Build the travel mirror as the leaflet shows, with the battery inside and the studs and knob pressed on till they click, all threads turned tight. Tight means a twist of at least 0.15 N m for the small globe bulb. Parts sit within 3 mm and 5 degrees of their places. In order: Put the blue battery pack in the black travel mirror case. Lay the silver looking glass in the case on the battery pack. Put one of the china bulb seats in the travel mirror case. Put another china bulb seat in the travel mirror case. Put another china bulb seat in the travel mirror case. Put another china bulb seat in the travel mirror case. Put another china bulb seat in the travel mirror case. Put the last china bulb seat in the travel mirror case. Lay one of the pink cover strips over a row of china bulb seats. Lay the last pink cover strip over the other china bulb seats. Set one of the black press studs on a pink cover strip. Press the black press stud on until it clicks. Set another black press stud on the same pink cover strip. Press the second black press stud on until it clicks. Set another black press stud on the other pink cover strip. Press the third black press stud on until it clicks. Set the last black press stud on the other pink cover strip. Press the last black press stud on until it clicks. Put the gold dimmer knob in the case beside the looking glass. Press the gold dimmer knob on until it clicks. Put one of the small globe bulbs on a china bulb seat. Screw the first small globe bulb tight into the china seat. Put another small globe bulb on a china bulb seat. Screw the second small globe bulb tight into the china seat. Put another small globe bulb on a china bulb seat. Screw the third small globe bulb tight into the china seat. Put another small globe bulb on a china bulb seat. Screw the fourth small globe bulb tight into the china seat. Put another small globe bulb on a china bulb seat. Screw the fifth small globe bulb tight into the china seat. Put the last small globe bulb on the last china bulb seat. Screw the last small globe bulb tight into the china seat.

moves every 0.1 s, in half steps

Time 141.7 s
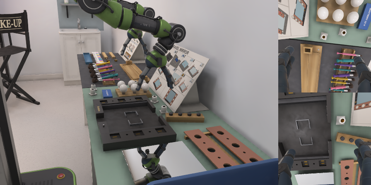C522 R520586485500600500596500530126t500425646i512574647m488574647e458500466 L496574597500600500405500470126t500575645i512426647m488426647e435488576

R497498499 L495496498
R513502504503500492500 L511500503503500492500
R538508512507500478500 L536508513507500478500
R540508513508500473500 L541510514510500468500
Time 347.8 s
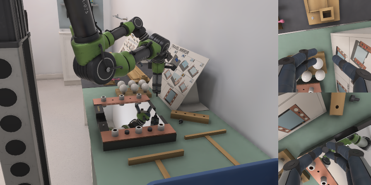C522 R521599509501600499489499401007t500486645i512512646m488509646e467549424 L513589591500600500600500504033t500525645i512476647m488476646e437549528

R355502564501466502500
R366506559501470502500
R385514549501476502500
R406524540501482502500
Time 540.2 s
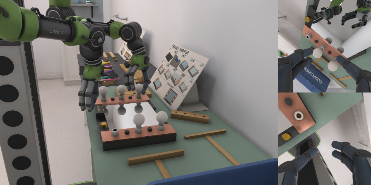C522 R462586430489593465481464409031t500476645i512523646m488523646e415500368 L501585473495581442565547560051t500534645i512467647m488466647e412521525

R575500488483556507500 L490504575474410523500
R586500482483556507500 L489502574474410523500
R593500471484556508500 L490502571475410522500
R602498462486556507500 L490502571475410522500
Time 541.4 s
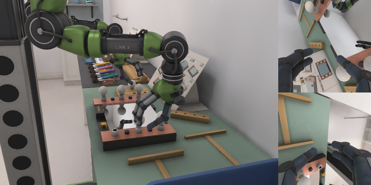C522 R509584400445581480426441467031t500476645i512523646m488523646e442521417 L498585510564567462439574528051t500534645i512467647m488466647e389516519

R559458379496538505500 L491500573482408521500
R551452377496536505500 L492500574482408521500
R541448375496534505500 L493498578481406519500
R531444373496532505500 L493498581482406518500
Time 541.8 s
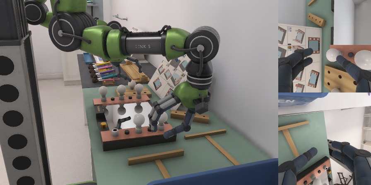C522 R518577379439579492422439485031t500476645i512523646m488523646e458521413 L497585524568573491427566482051t500534645i512467647m488466647e389516515

R521442372496532505500 L493498581482406518500
R513440374497530504500 L493498582483408520500
R506438377496530502500 L493498585482408521500
R497440386496526502500 L493500590482408521500
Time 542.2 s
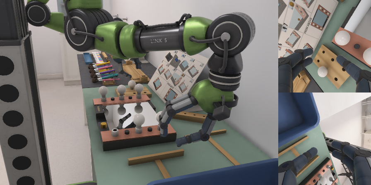C522 R521567357437577503423437501031t500476645i512523646m488523646e471519403 L496585538557580518443554438051t500534645i512467647m488466647e393517513

R493446400496522502500 L495504593482406521500
R490452417497518504500 L495514593481408524500
R489458431499516503500 L495528593478410527500
R490470451498512501500 L495530577482428525500
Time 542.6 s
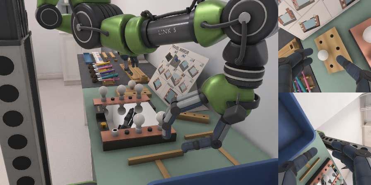C522 R520559342436576510424436511031t500476645i512523646m488523646e477515393 L494588554530590532479539411051t500534645i512467647m488466647e405520514

R493482474 L496522547489456517500
R494492492
L497502506
hold
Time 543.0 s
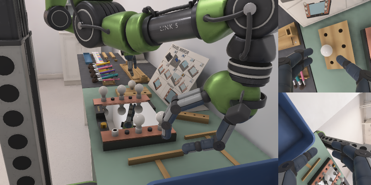C522 R520557338437577512425436514031t500476645i512523646m488523646e478514391 L494591560517593532494534406051t500534645i512467647m488466647e411521516

hold
L499524516492482511500
L501546531485466524500
L501558536483464524500
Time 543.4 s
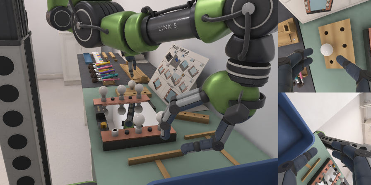C522 R519557338437577512425436514031t500476645i512523646m488523646e478514391 L494594562509595530500530405051t500534645i512467647m488466647e416522519

L500552527488476520500
L498534513
L496516505
hold
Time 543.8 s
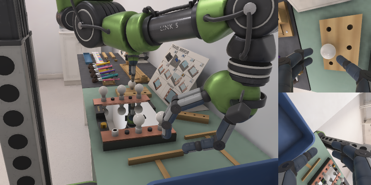C522 R520557339437576511425436514031t500476645i512523646m488523646e478515391 L494601565498597525507525404051t500534645i512467647m488466647e423522523

hold
hold
hold
hold
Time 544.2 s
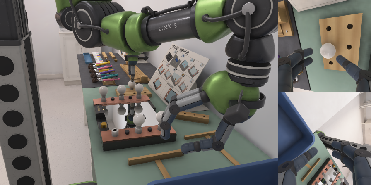C522 R520557338437577512425436514031t500476645i512523646m488523646e478514391 L493601565498597526507526404051t500534645i512467647m488466647e423522523

hold
R499498503 L498500501
L498500501
hold
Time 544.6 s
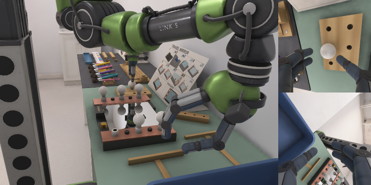C522 R520557338437577512425436514031t500476645i512523646m488523646e478514391 L494601565498597526507526404051t500534645i512467647m488466647e423522523

hold
L501496502500470500500
R498496501 L501492502500442500500
L499490503500420500500
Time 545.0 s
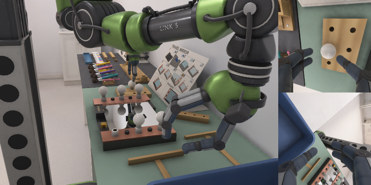C522 R520557339437576512425436514031t500476645i512523646m488523646e478514391 L494601566493597525526526407051t500534645i512467647m488466647e423522523

L498490501499414498500
L498492501499412498500
L498492501499412498500
L499490503500412500500
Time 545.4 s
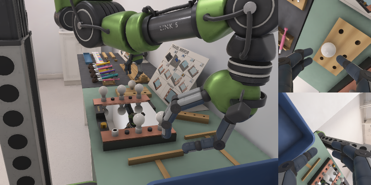C522 R520556338437577512425436514031t500476645i512523646m488523646e478514391 L494599566482597518569525432051t500534645i512467647m488466647e421522522

L499492503500416500500
L496502502500440500500
L496514502502466499500
L496516500
